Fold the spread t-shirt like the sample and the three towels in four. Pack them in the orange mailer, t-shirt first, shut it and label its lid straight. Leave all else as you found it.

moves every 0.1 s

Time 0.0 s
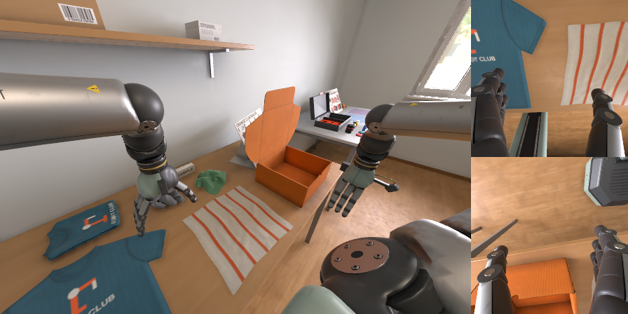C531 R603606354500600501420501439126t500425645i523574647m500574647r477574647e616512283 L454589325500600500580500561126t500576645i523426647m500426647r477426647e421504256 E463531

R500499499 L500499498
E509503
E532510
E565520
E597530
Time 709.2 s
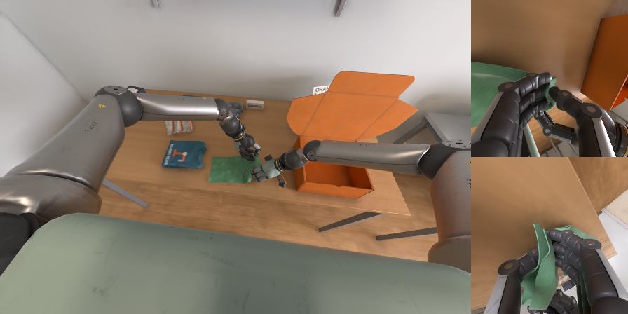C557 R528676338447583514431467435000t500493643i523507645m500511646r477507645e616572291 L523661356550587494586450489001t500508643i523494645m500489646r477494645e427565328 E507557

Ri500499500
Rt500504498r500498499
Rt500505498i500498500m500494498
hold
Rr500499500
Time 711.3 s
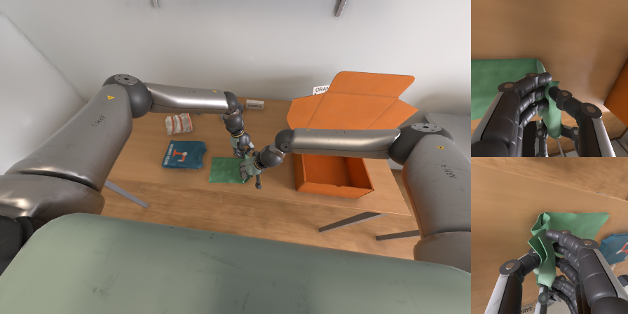C557 R513667337472593523404474485000t500494643i523504645m500511647r477504645e602570302 L512664361524597497597475494001t500508643i523494645m500489646r477494645e435560330 E507557

R479496499501511494500r500499499e466498518 L485503503500498507500
R479497499501510494500 L485504503500498506500
R479498499501509495500 L485504503501499505500
R480499499501507496500 L485504502501499505500
R480502499500504497500 L485504501500499504500
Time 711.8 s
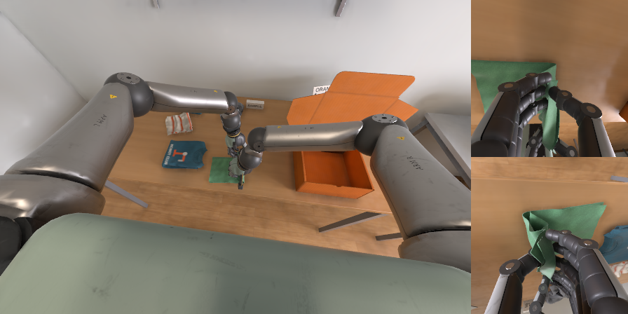C557 R502666337484595528401483501000t500494643i523504645m500511647r477505645e584571309 L504666363514599498599486496001t500508643i523494645m500489646r477494645e437559330 E507557

R481504499500502498500 L485505501500500503500
R481506499500502498500 L485506501501500503500
R481507499 L486507500
R482507498500500498500 L485508499500500502500
R483507499500500498500 L485508500
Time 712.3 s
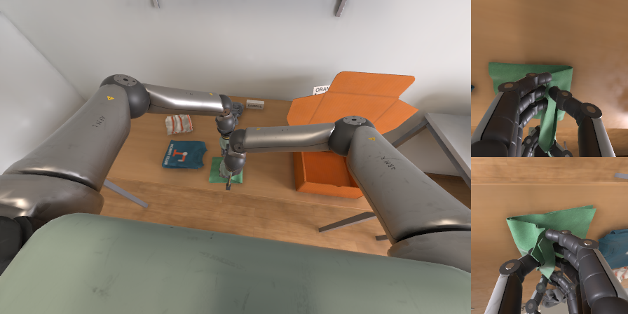C557 R492670338488595528401487503000t500494643i523504645m500511647r477505645e571574311 L495670363510599498599490496001t500508643i523494645m500489646r477494645e434560330 E507557

R483508499499500498500 L485508500501500501500
R483509499 L484509500501500501500
R483509498500500499500 L485510500
R484509499500500499500e478503499 L485509501500500501500
R486508499 L486508500
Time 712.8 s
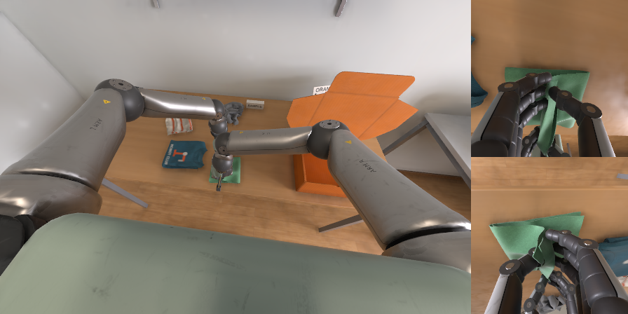C557 R483675339491596527401490504000t500494643i523504645m500511647r477505645e558577311 L487676364508600499600491496001t500508643i523494645m500489646r477494645e430562329 E507557

R488507499 L488508500
R490506498 L491507500
R494503498 L494504500
R497501498 L497501499
hold
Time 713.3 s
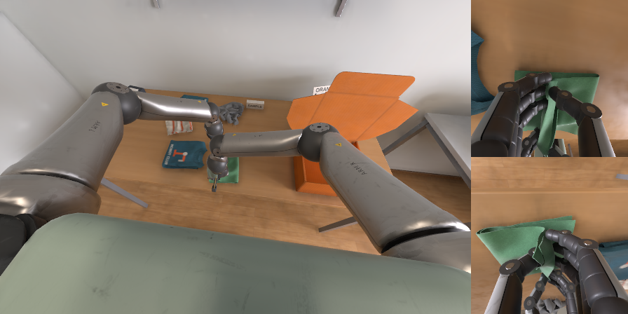C557 R479678339491596527401490504000t500494643i523504645m500511647r477505645e553579310 L483679364508600498600491496001t500508643i523494645m500489646r477494645e428563328 E507557

hold
hold
hold
L501499500501500501500
R500499499501500502500
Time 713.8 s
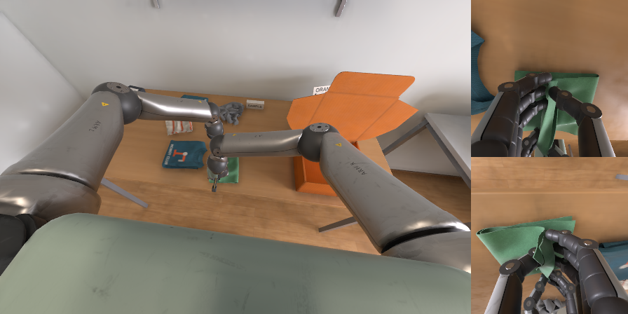C557 R479678339491596527401489504000t500494643i523504645m500511647r477505645e553579310 L483679364508600499600492496001t500508643i523494645m500489646r477494645e428563328 E507557

R500500499501500503500t500503498i500501500m500494498r500499500 L500499499500500503500t500498499i500499500m500504499r500499500
R500500498500500504500t500498500i500504501m500496499r500502501 L499500499500499504500t500503501i500496501m500501500r500496501
R499499498500500504500t500492501i500509501m500502499r500508501 L499500499501500504500t500508502i500492502m500498500r500493501
R498499499501500505500t500495502i500505502m500499500r500505501 L498499499501500505500t500507502i500494502m500499500r500495501
R498500499501500505500t500492502i500506501m500503500r500507501 L498499498501500506500t500509502i500493501m500495500r500493501
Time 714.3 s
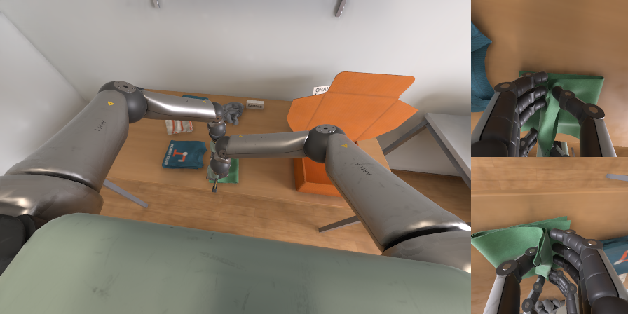C557 R478678339483595528402481504005t500489645i523510646m500511647r477511646e557580310 L482679364500600500600500496008t500513644i523488646m500488646r477488646e431563329 E507557

R498500499501500504500t500496501i500503501m500501501r500502501 L498499498501500507500t500504501i500498500m500498500r500498500
R497499499501500503500t500494500i500505500m500505500r500505500 L498498499501500509500t500505500i500495500m500495500r500495500
R496499499t500499500i500501500m500501500r500501500 L497497499501500510500t500502500i500498500m500498500r500499500
R496499499500500502500t500497500i500504500m500504500r500504500 L496497498501500511500t500505500i500495500m500495500r500495500
R495499499500500502500t500499500i500501500m500501500r500501500 L496497499502500511500t500502500i500498500m500498500r500498500
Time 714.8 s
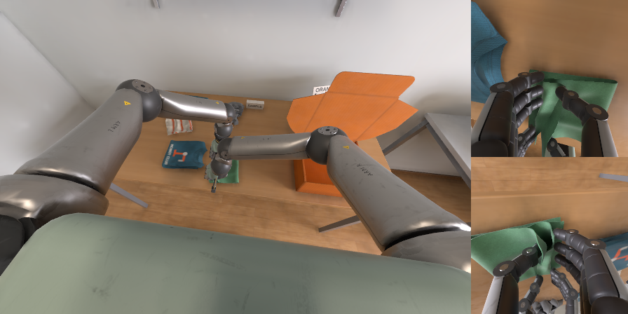C557 R476678339479594528403477504013t500484645i523515647m500515647r477515647e559581310 L479678364483599502598517496019t500519645i523483646m500482646r477483646e441563330 E507557

R495499499500500502500t500496500i500505500m500505500r500504500 L496498500502500509500t500505500i500495500m500496500r500495500
R494498499501500502500t500499500i500501500m500501500r500501500 L494498499501500507500t500502500i500498500m500499500r500498500
R494498500501500502500t500496500i500504500m500504500r500504500 L492499499500500505500t500505500i500495500m500496500r500495500
R493499499500500502500t500499500i500501500m500501500r500501500 L491499500500500503500t500502500i500499500m500498500r500498500
R492499499500500502500t500496500i500504500m500504500r500504500 L490499500500500502500t500505500i500496500m500495500r500496500
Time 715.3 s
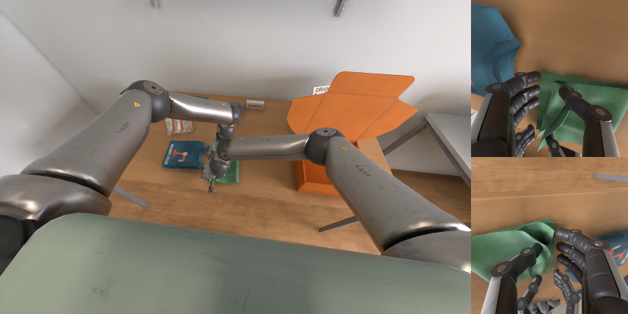C557 R472678339476593529404474504020t500481645i523518647m500518647r477518647e558582309 L475678365473596503596527497027t500523645i523478646m500479647r477478646e446563330 E507557

R492499499501500503500t500499500i500501500m500501500r500501500 L489499500501500502500t500502500i500499500m500498500r500499500
R492499499t500496500i500504500m500504500r500504500 L490499500501500502500t500503500i500497500m500497500r500497500
R493500499500500502500t500494500i500506500m500506500r500506500 L491499500500500502500m500498500
R492499499 L490498501500500502500i500498500
R492499499500500501500t500499500i500499500m500500499r500500499 L490499501t500501500
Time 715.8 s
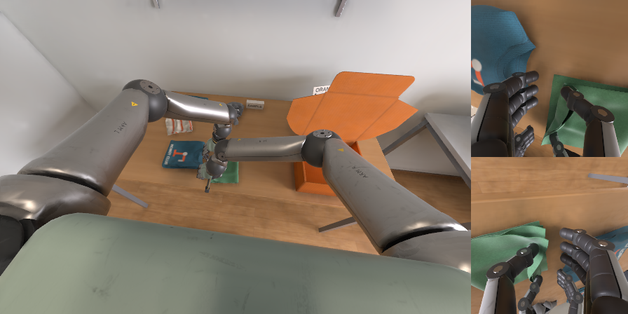C557 R468678339473592529405470503031t500475645i523524647m500524647r477524647e556583309 L470678366470595503595530497034t500526645i523475646m500475647r477475647e445563330 E507557

R492499499500500501500t500498500i500501500m500501500r500501500 L490499500500500501500t500501500i500499500m500499500r500499500
R492499500501500502500t500498500i500501500m500501500r500501500 L490499500500500501500
R493499500m500502500r500502500e495498501 L491499501501500502500
R494499499500500501500t500499500i500501500m500501500r500501500 L492499500t500501500i500499500
R495497499500500501500t500499500i500501500m500501500r500501500 L493497500
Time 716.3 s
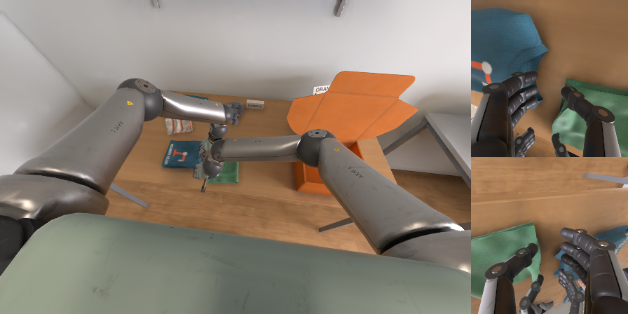C557 R463677339471591530405468503034t500473645i523525647m500525647r477525647e553583309 L465678367468595504595532497035t500527645i523474647m500474647r477474647e442562330 E507557

R496496499m500501500r500501500 L494496500
R496494499 L496494499
R497491499i500501500r500501500 L497491499m500499500r500499500
R498489499m500501500r500501500 L497488499
R500486498500499500500t500499500 L496485499t500502500i500499500m500498500r500498500
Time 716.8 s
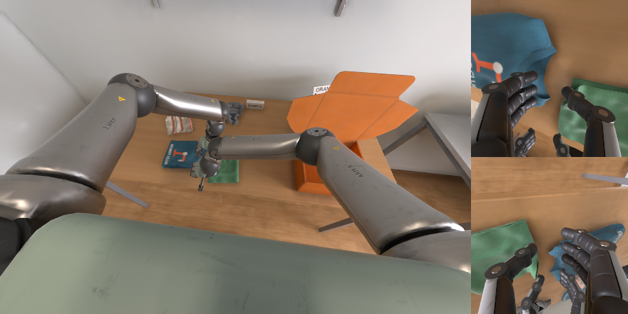C557 R461673339470591530405468503036t500473645i523526647m500526647r477526647e552581309 L462673367468595504595532497036t500528645i523474647m500474647r477474647e439559330 E507557

R507475494501497500500t500498500i500502500m500502500r500502500 L494475498499500495500i500498500m500498500
R517465491502495499500t500499500i500501500m500501500r500501500 L491465496498500490500
R522467490502494498500t500497500i500503500m500503500r500503500 L491466495499500489500t500502500i500497500m500498500r500498500
R524472490501493498500t500499500i500501500m500501500r500501500e524479506 L494472494499500490500i500499500
R528476491500493498500t500497500i500502500m500502500r500502500 L497477494499500492500t500502500i500498500r500498500
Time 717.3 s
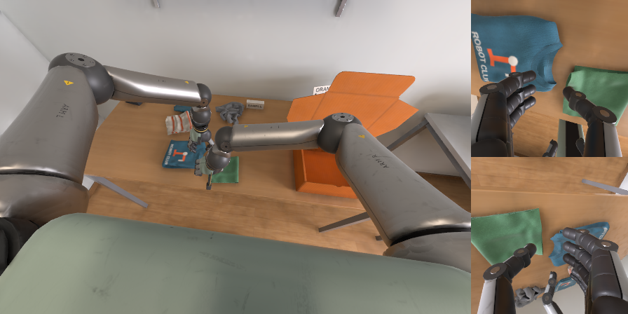C557 R471658335469591529405470492040t500470645i523528647m500528647r477528647e563573313 L458658366484599503599516497041t500530645i523471647m500471647r477471647e420548328 E507557

R531479493500493497500t500499500i500501500m500501500r500501500 L499481494499500494500m500499500
R533482492499492497500t500498500i500502500m500502500r500502500 L500484493499500495500m500499500
R534483492499492498500i500501500m500501500r500501500 L499484493499500496500t500501500i500499500r500499500
R536484491499493498500i500501500m500501500r500501500 L498485493499500495500t500501500m500499500
R537485491499493498500e534484494 L499486493499500495500t500502500i500499500m500499500r500499500
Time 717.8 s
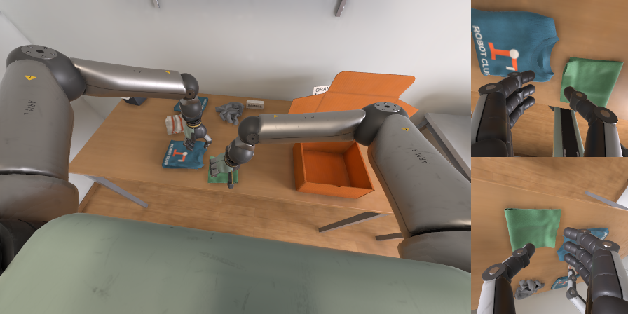C557 R489648331469592523406474479043t500469645i523530647m500530647r477530647e580565312 L457650362494600501600506496044t500531645i523470647m500470647r477470647e409543324 E507557

R539486492499492497500t500499500i500501500m500501500r500501500 L498488493499500495500t500501500m500499500
R542488493499492497500 L498490493499500495500t500501500i500499500m500499500r500499500
R544490493499493498500t500498500i500501500m500501500r500501500 L499491493499500495500t500501500m500499500e489494494
R545491493499493498500t500499500 L499492493500500496500i500499500m500499500r500499500e489495494
R544493493499493498500t500499500i500501500m500501500r500501500 L499494493500500496500m500499500
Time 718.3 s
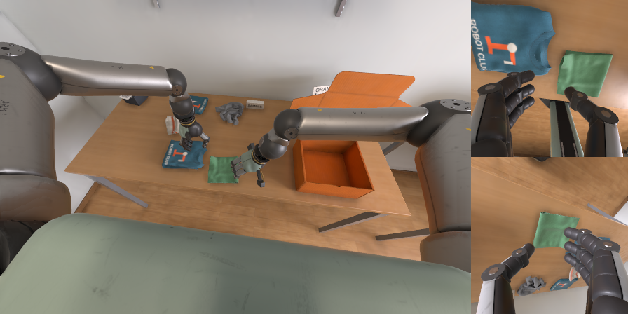C557 R512643327470594518409477466045t500468645i523530647m500531647r477531647e601557305 L456645359502600500600498496046t500533645i523469647m500469647r477469647e401540320 E507557

R541496494500494498500 L499496493499500496500
R532498496500496498500 L498498495499500497500
R523499497499497499500 L499499496500500498500
R512499499
R504499499 L500499499
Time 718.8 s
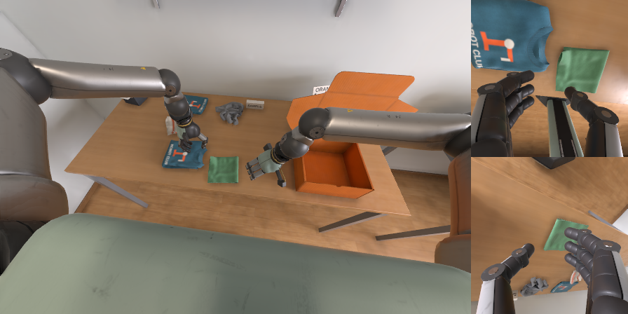C557 R525642326471594515410478461046t500467645i523531647m500531647r477531647e614555296 L455645357507600499600493496046t500533645i523469647m500469647r477469647e397541318 E507557

hold
R500500499
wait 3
L501499498
R501500499
L501499499
hold
hold
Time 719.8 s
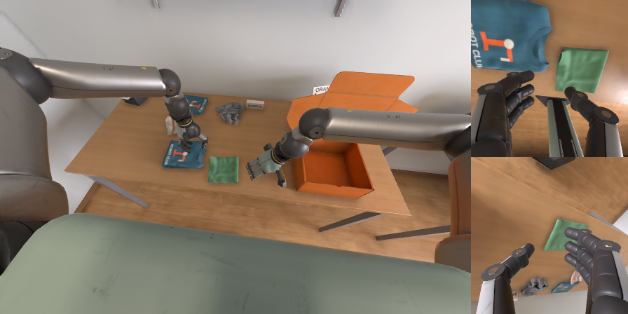C557 R525642326471594515410479461046t500467645i523531647m500531647r477531647e614555296 L456645357507600499600493496046t500533645i523469647m500469647r477469647e397541318 E507557

B502502500
B507508500
B514516500
B521524500
R496500502 B528531500
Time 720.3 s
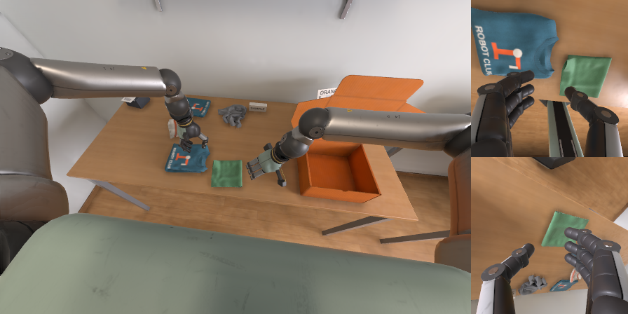C557 R525642327470594516410478461046t500467645i523531647m500531647r477531647e613556298 L455644358506600500600494496046t500533645i523469647m500469647r477469647e396541320 E507557

B533537500
B538543501
B542547501
B543548500
B544549500
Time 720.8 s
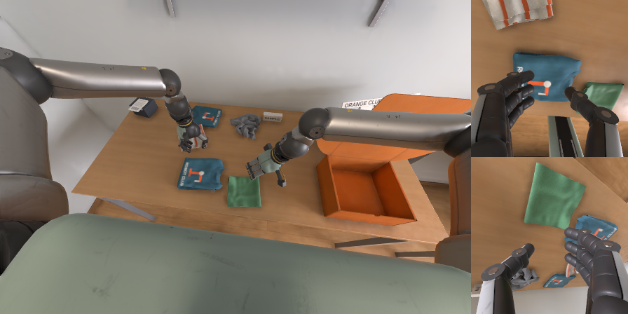C557 R525642326471594516410479461046t500467645i523531647m500531647r477531647e614555297 L456645358506600499600494496046t500533645i523469647m500469647r477469647e397541318 E507557

B542548500
B541546500
B538542500
B533537501
L502498498500500500500 B528531501
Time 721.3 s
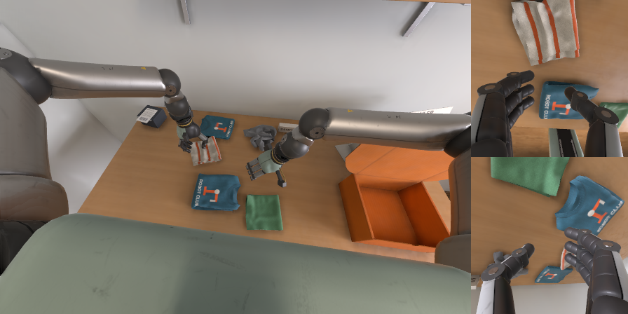C557 R525642325471594515410479461046t500467645i523531647m500531647r477531647e617555293 L456645357507600499600493496046t500533645i523469647m500469647r477469647e399541315 E507557

B522524500
B514516500
B506508500
hold
hold
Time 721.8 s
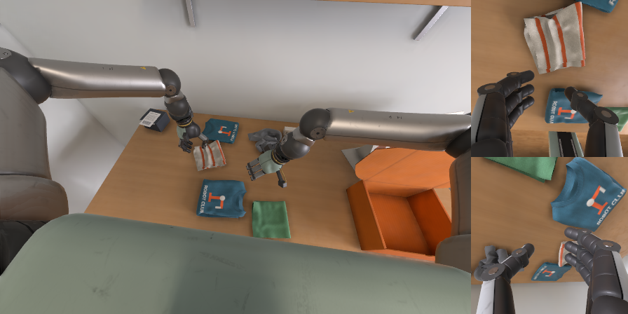C557 R525642325471594516410479461046t500467645i523531647m500531647r477531647e615555296 L456644357507600499600493496046t500533645i523469647m500469647r477469647e397541317 E507557

hold
hold
L499501501
hold
hold
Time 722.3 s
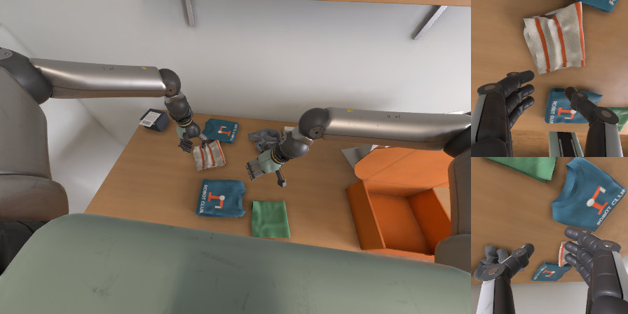C557 R525642326471594515410479461046t500467645i523531647m500531647r477531647e615555296 L456645357507600499600493496046t500533645i523469647m500469647r477469647e397541317 E507557

hold
hold
R503499506500501499500 L502502500500499499500
R505500515500501498500t500499500i500501500m500501500r500501500 L504505503500498498500
R506501523500501497500 L506509505499497497500
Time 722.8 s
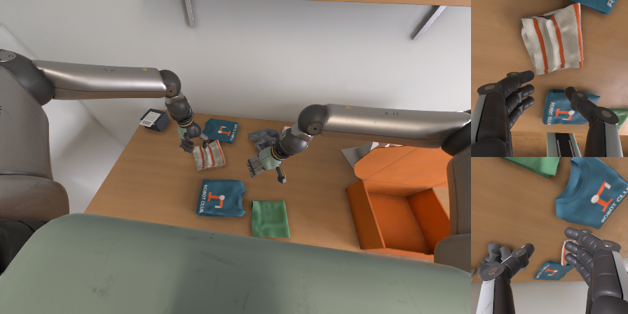C557 R526642331473595516410480462047t500467645i523531647m500531647r477531647e613555297 L457646359509600499600491498046t500533645i523469647m500469647r477469647e397542318 E507557

R508502527499502496500 L507511505499497496500
R509503531499503495500t500499500i500501500m500501500r500501500 L507513505499496495500
R509504534500503495500 L507515505499495495500t500499500m500501500
R509506535500502495500t500498500i500501500m500501500r500501500 L506516505499495494500i500501500r500501500
R509507535501503495500e481497512 L505518504499495494500i500501500
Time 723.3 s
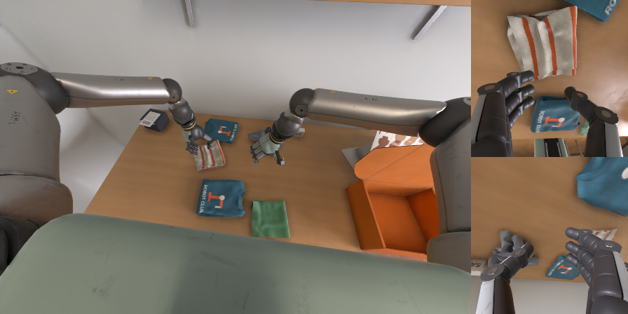C557 R532645349482597515407488467049t500466645i523532647m500532647r477532647e606554302 L461655362519598497598482507046t500532645i523469647m500469647r477469647e398548319 E507557

R508508533504504495500i500501500m500501500r500501500 L503518503499496495500
R507510532507504496500 L503519503499497496500t500499500i500501500m500501500r500501500
R506514531508504496500i500501500m500501500r500501500 L502520503499497496500
R505516532508504496500i500501500m500501500r500501500 L502520502499497496500
R503517529507504497500t500499500 L501520502500497496500i500501500m500501500r500501500
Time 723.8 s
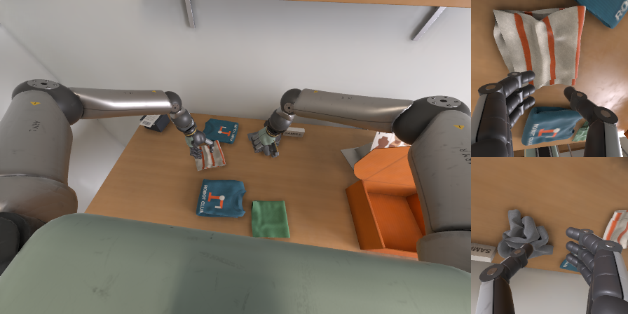C557 R535652366491596526404498472050t500465645i523533647m500533647r477533647e597557307 L462666364526597496596475513044t500532645i523470647m500470647r477470647e399556319 E507557

R501516525507504497500m500501500r500501500 L501518501500498496500
R501513518506503498500 L501514500500499497500
R501510512505502499500 L501510499500499498500
R501505506503501499500 L501505499
hold
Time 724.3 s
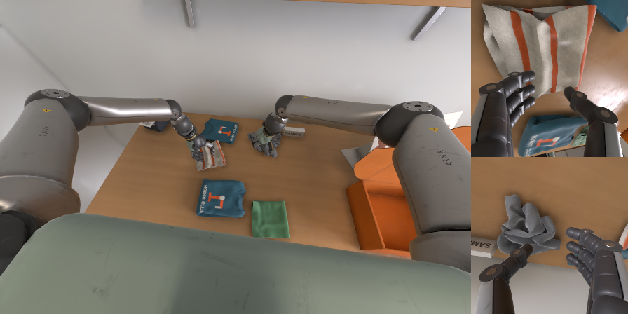C557 R536659376496594535403504477052t500465645i523533647m500534647r477534647e592561308 L463673364531595496594470515043t500532645i523470647m500471647r477471647e400561318 E507557

hold
hold
R498501500500502500500m500499500r500499500 L500500499
R496504502500504500500t500502500i500498500m500498500r500498500 L500502499
R494508503501506501500t500503500 L500504499
R493510505501508501500t500507498i500496499m500497499r500497499 L500505500
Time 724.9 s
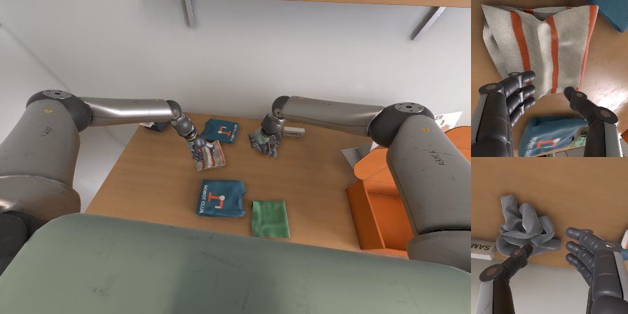C557 R534661377497594535402504483050t500466645i523532647m500533647r477533647e589563309 L463674365531595496594470515043t500532645i523470647m500471647r477471647e400562319 E507557

R492511506501509500500t500503500i500497500m500497500r500497500e479508506 L500507500
R492512506501510500500t500503500i500498500m500499500r500499500 L500507499
R494513506501510500500t500505499i500497500m500497500r500497500 L500507499
R496514505501510500500t500502500r500498500 L500505500
R498514505501507500500i500499500m500499500r500499500 L500504499
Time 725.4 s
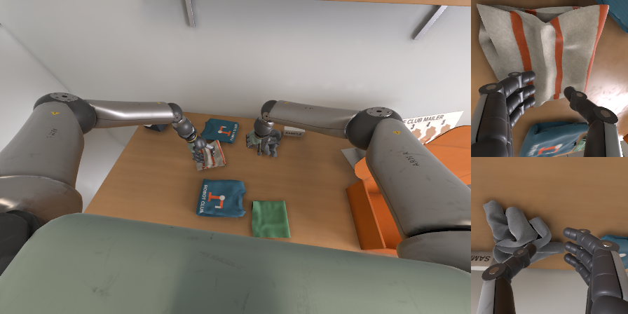C557 R531667381503593536400504499042t500471645i523529647m500530646r477530646e579568311 L462677365531595496594470515043t500532645i523470647m500471647r477471647e402564319 E507557

R500514505501504501500t500503500i500498500m500498500r500498500 L500502499
R502514505t500501500m500499500r500499500 L499501499
R502515504t500500501i500499500m500500501r500500501 L497500499500501500500
R501514504t500503500i500498500m500498500r500498500 L496499498
R501513504t500500501i500499500m500499500r500499500 L496499498500501500500
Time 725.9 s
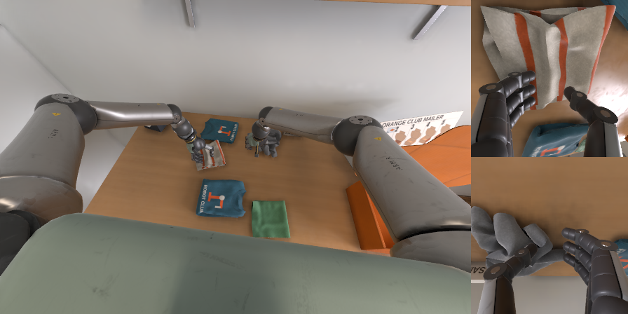C557 R530677384505593537400503505039t500472645i523527647m500528647r477529647e574574311 L461679365531595496594470515043t500532645i523470647m500471647r477471647e401565319 E507557

R501508503t500502500 L496499498500502500500
R501506501i500498500m500498500r500498500 L496498499
R502503500i500499500m500499500r500499500 L496498499500501500500
Rt500505499i500498500m500498500r500498500 L496499498500502500500
Rt500502500 L496499498
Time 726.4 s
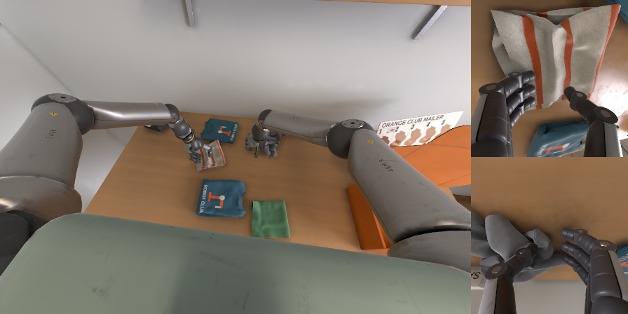C557 R531680386505593537400503505034t500474645i523525647m500526647r477526647e572576311 L458679365531595495595470512043t500532645i523470647m500471647r477471647e401564318 E507557

Rt500504500i500495500m500495500r500495500 L496499498500501500500
Rt500503500i500495500m500495500r500495500 L495499498500501500500
Rt500505500i500495500m500495500r500495500 L495499499500502500500
Ri500495500m500495500r500495500 L496498499
Rt500505500i500495500m500495500r500495500 L497498498500501501500
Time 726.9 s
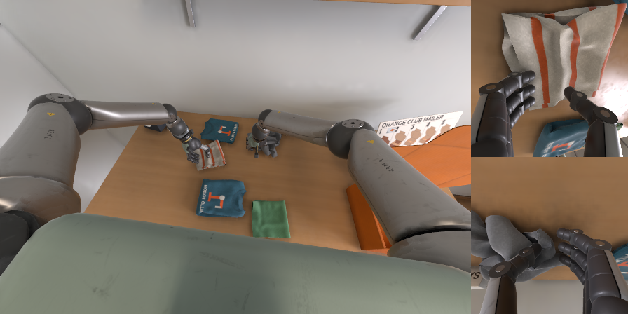C557 R531680386505593537400503504023t500480645i523519647m500520647r477521647e572576311 L456679365531595494595470509043t500532645i523470647m500471647r477471647e400564318 E507557

Rt500504500i500496500m500495500r500495500 L496499498500501501500
Rt500505500i500495500m500495500r500495500 L496499498500502500500
Rm500495500r500495500 L496499498
Rt500503499i500498499m500499499r500499499 L496499499500501500500
Rt500506498i500497499m500497499r500497499 L496499499500501500500
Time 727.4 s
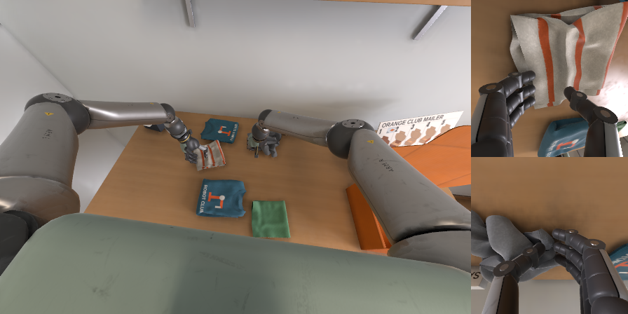C557 R531680386505593537400503504011t500485645i523513646m500514647r477514646e572576311 L453679364530595493595470507043t500532645i523470647m500471647r477471647e399563318 E507557

Rt500510496i500495498m500495498r500495498 L496499498500502500500
L496499498
Rr500497499 L495499498500501500500
R500498499i500498500r500498500 L495499498501501500500
R500497499m500498500 L496499498501502500500
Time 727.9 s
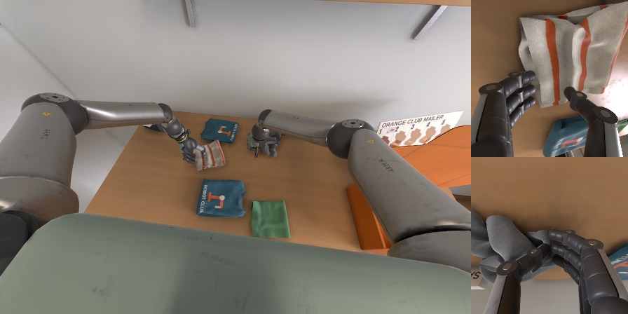C557 R531680386505593537400503504000t500493642i523508645m500510645r477510645e572576311 L450679364530595492595470504043t500532645i523470647m500471647r477471647e398563317 E507557

R501495498 L496499498
R501493498t500502500i500499500r500499500 L496499498500501501500
Ri500499500r500499500
Rt500502500m500497499 L501498499
Rt500503499i500498500r500499500
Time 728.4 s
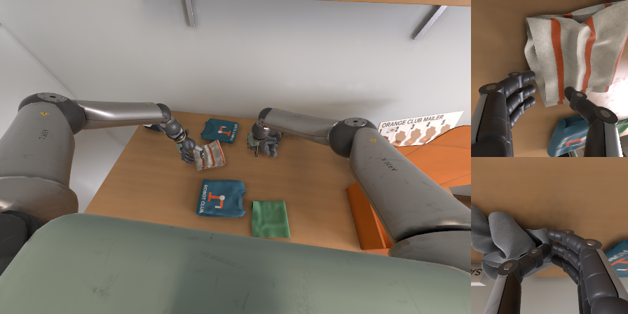C557 R531678386505593537400503504000t500494642i523507645m500511646r477508645e572575311 L448679364530595492596471503043t500532645i523470647m500471647r477471647e397562317 E507557

Rm500496499r500499500
hold
Rt500503499r500499500
Ri500499500r500499500
hold
R501498499t500503499m500495499r500499500
R502494498 L502497499500499500500
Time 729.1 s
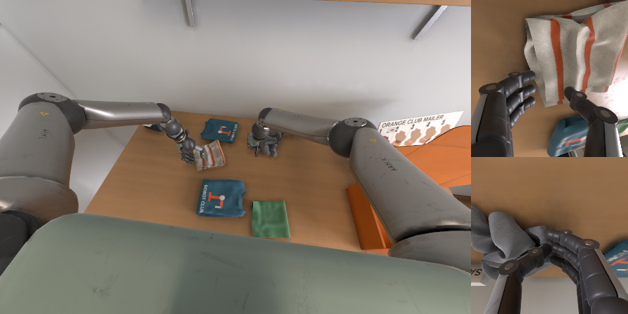C557 R531678386504593537400503504000t500495642i523505645m500510646r477507645e572575311 L449679364530595492596471503043t500532645i523470647m500471647r477471647e397562317 E507557

R502489497500499500500i500499500r500499500 L504495500500498500500
R501485496500498500500t500503499m500495498 L505494501500496500500
R501481496t500504499r500499500 L507493501500495500500
R502479495500498500500e509487501 L509494500500494500500
R502477494500497501500i500499500m500494498r500499500e511485501 L512495500500494500500
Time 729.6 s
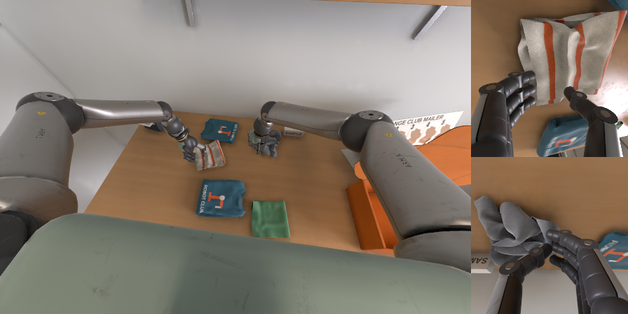C557 R531670384503593537400503502000t500495642i523504645m500510647r477506645e577570311 L451676365530595494595470510043t500532645i523470647m500471647r477471647e397562317 E507557

R503476494500497501500e511485501 L515497500500495500500
R503477494500497500500r500499500 L517498500500496500500
R503477493501496500500t500503499i500499500r500499500 L519500500
R503476493501495501500t500504499m500494498 L519501500
R505477493500495501500r500499500 L514504499
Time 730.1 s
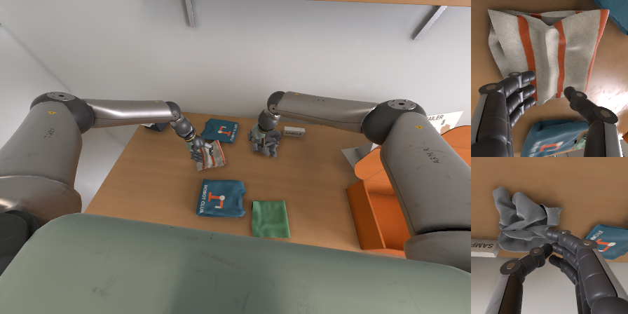C557 R532657381500592538400502494000t500496642i523503645m500510647r477505645e586562311 L461676365531595496594470516043t500532645i523470647m500471647r477471647e401563319 E507557

R505477493500495500500i500499500 L507505499
R504477492500494500500m500493498r500499500 L502507498
R504476493500494501500t500502499m500494498r500500501 L500507498
R504482494500496501500t500498501i500502501m500496499r500502501 L499504498
hold
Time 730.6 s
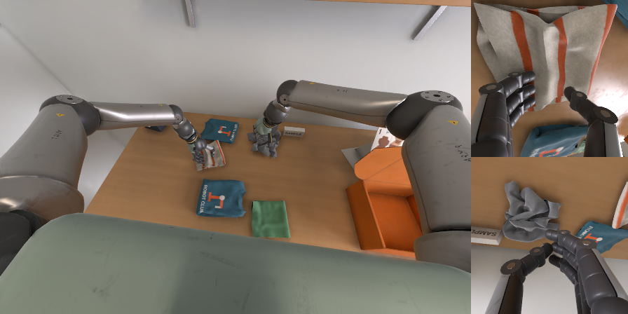C557 R534645378495592538401501485000t500496643i523503645m500510647r477505646e593555309 L462680365531595496594470516043t500532645i523470647m500471647r477471647e403566319 E507557

hold
hold
R500501499501500500500 L498499499500501500500
R500503498 L495499498
R499506497502501500500t500499500i500502500m500498499r500501500 L494499498501502500500
